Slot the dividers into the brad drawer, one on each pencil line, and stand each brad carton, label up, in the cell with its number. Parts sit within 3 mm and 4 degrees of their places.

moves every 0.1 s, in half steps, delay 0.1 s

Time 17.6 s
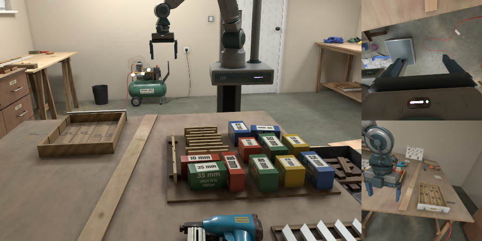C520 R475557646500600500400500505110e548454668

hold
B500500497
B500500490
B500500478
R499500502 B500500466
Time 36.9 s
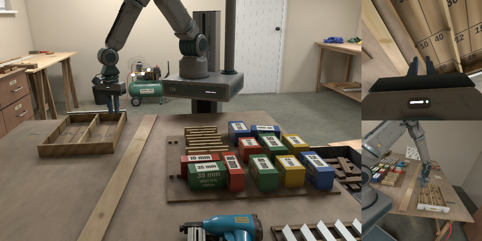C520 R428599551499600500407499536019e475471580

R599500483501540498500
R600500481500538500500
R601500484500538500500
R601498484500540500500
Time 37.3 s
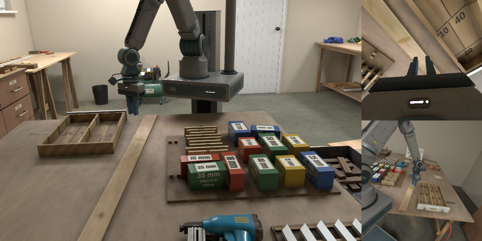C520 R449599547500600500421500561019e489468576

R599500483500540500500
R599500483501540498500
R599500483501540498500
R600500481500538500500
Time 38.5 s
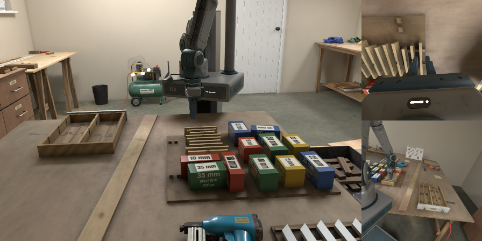C520 R510602537499600500491500600019e534468575

R505508498
R500502500
hold
R500500500
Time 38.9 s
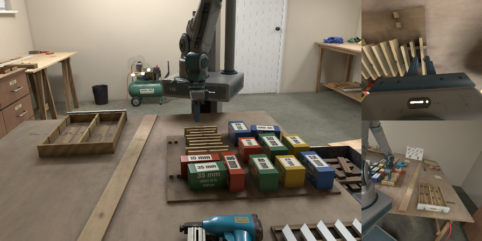C520 R512604536499600500495500600019e536469574

hold
hold
hold
R499510502e502508492
R499522502e500516482
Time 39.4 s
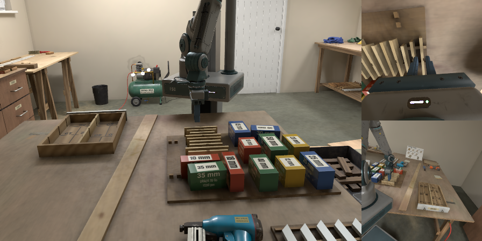C520 R512604536500600500495500600019e535469574

R500538500e493524472
R500546500e485528466
R499542502501502498500e483526470
R499532502e486520478
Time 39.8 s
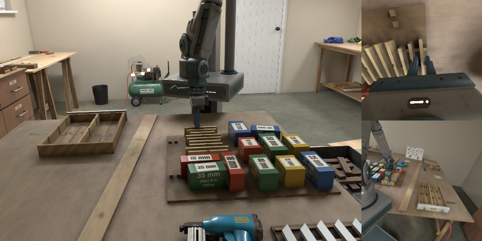C520 R512611536499600500495500600019e534474569

R500522500
R500512500
hold
R500502500
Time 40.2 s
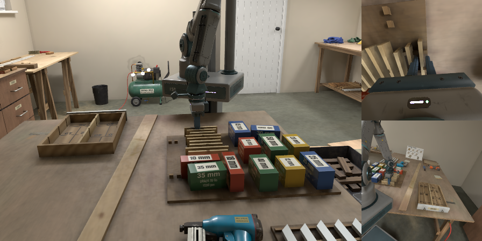C520 R512617536500600501495499600019e532477565

hold
R500500500500500500481
hold
hold
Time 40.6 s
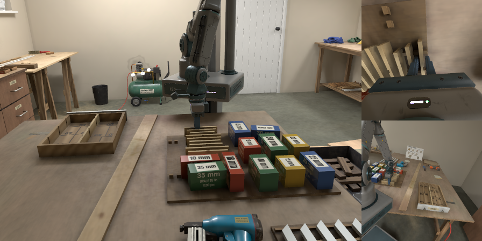C520 R512617536500600501495499600008e532477565

hold
R500492500
R500478500
R498452499
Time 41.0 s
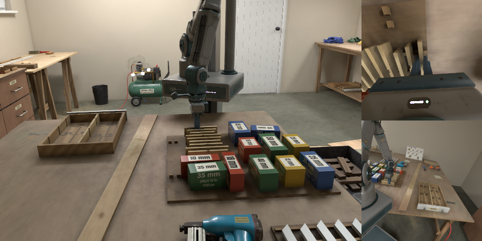C520 R512616536500600500495500600008e532477565

R496424500
R474416499
R438430495
R407454491
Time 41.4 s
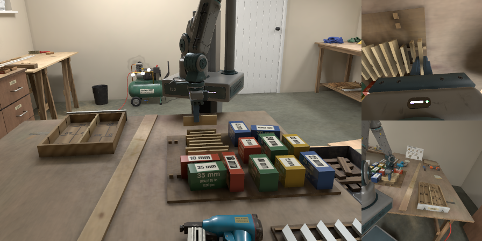C520 R510603536500600500495500600008e535469574

R392476488500500500500
R388490488
R385498489
R385500489e443520471
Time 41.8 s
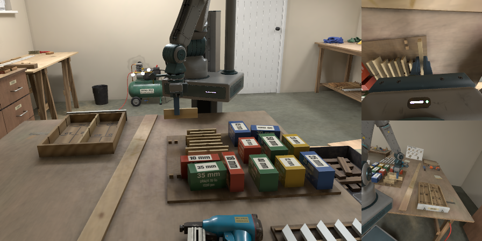C520 R489596534500600500495500600008e524467574

R385500489
R388500488
R385500489
R385500489
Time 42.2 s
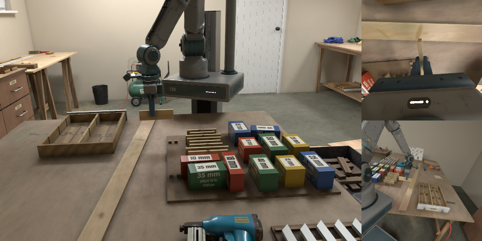C520 R465596532500600500495500600008e511471568

R387500490
R388500488
R388500488
R387500490
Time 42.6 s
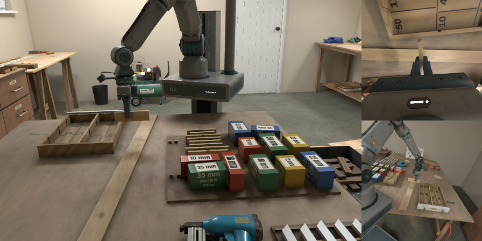C520 R441596530500600500495500600008e497478563

R385500489
R385500489
R388500488e431554491
R388500488e429560495
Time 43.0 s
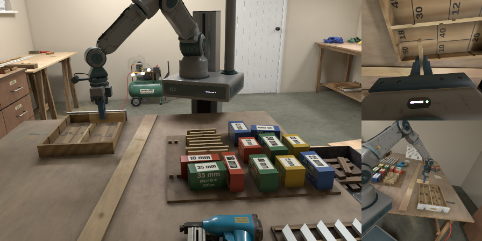C520 R417596527500600501495499600008e481487561

R388502488e424566501
R385506489497500501500e418572509
R387512490
R400522492
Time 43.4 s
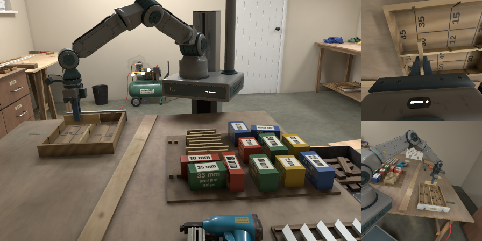C520 R394597525500600500495500600008e465501561

R421536493
R450538494
R478528496
R495514497
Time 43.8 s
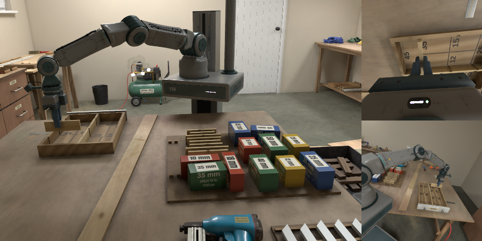C520 R377603524500600500495500600008e451519565

hold
R500502500
hold
hold
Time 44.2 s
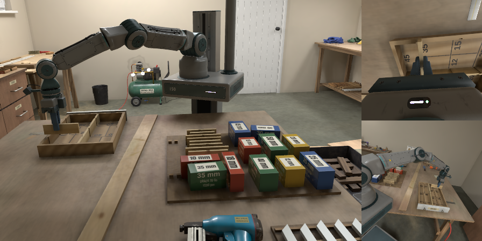C520 R376605523500600500495500600008e450521565

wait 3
R512502493
R520506485
R518508486
R507506495
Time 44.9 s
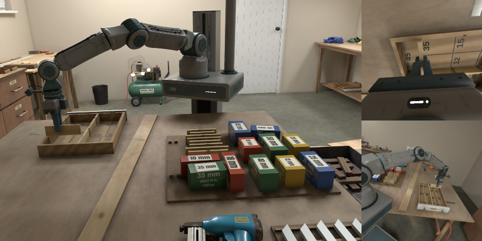C520 R379606522500600500495500600008e451520564

R499506502
R499506502
R500508500
R500510500
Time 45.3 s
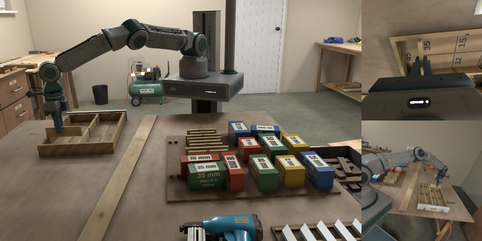C520 R379607521500600500495500600008e452521564

R500514500
R500516500
R500510500
hold
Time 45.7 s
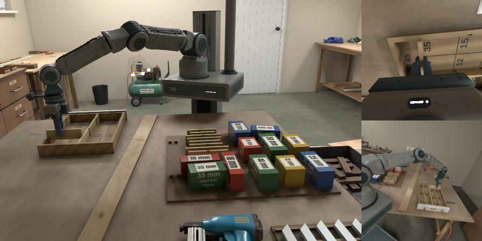C520 R379610522500600500495500600008e451523564

hold
R500512500
R500524500
R500532500
R500530500
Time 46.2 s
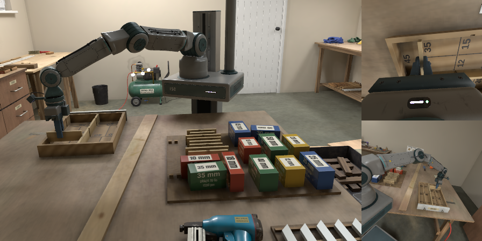C520 R379612522500600500495500600008e451524564

R500522500
R500514500499500502511
hold
R501502498
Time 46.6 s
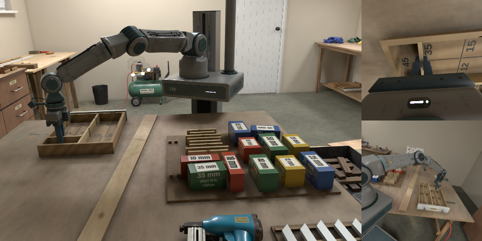C520 R379617522499600499495501600019e450527563

hold
R500498500
R500486500
R500470500
